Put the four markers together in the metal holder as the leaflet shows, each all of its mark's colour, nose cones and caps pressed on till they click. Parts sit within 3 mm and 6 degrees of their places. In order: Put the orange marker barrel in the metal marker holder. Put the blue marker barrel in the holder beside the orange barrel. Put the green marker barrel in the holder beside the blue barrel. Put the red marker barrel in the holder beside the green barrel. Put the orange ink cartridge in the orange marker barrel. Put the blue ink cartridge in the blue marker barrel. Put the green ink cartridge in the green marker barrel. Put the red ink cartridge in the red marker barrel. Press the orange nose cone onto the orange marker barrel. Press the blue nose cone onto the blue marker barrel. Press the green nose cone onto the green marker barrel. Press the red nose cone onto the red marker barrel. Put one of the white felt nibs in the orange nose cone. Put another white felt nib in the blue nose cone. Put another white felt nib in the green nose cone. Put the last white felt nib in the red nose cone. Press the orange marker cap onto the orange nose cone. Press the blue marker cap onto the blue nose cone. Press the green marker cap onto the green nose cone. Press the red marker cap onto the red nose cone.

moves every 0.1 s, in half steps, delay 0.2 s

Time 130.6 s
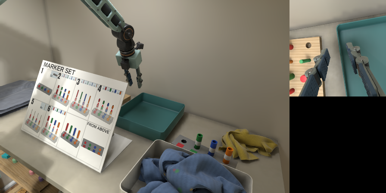C526 R490586468518590540592499461040e435476379

R423508572500494500500
R425508571500494500500
R431508562500492500500
R442508552502492502500
R460508537
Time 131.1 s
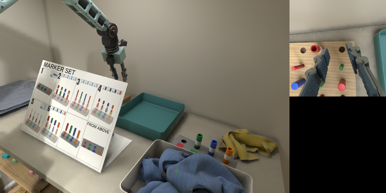C526 R468589490515590541595499469040e423485392

R475506522
R488506510500500500500
hold
hold
hold
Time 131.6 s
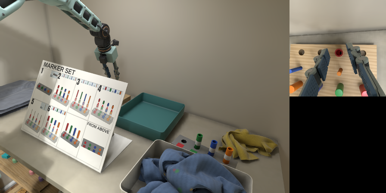C526 R459590497513590542596500471040e420489395

hold
R500514500
R500528502
R500536502
R502536502502500498500
R502528500
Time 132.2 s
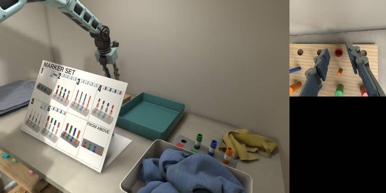C526 R459593497513590542596500471040e420491395

R500518500
hold
R500502500
hold
hold
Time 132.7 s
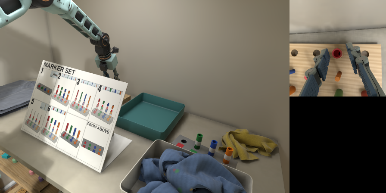C526 R460600498514590542596499471040e421494397

R500500500500500500474
hold
hold
hold
hold
hold
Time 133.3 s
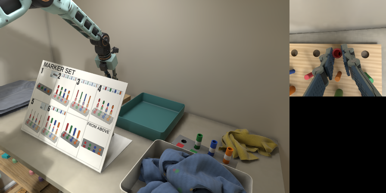C526 R460600497514590542596499471018e421494397

R500492500
R500476500
R500454500
R500432498
R515428483500502500500
R545444456500504502500
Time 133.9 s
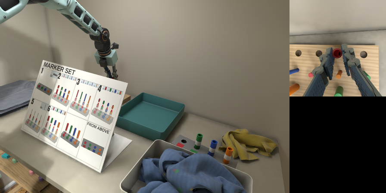C526 R460593498514589543596499471018e420491395

R570464435500506502500
R579474426498508502500
R577478424498508500500
R577480426498508500500
R578482424498508500500
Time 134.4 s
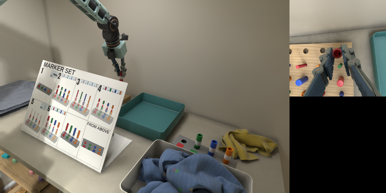C526 R477580481516589542594500465018e427476383

R578486424500508500500
R578486424500508500500e528478463
R577486424498508500500
R576490422498508500500
R578490420500508500500
